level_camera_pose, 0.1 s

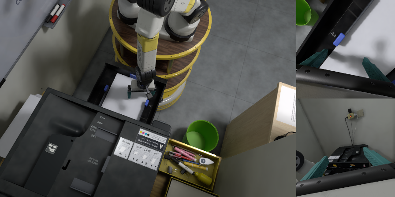R -205 571 665, 0 12 -99, -100 4 0, 110. L 24 1161 487, -6 100 -1, -99 -6 -11, 110. Camera 1204, 5 93 37, 100 -6 0
R449643416500512401400504500110 L506790372494600499401494489110

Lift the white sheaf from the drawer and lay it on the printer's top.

L506791372
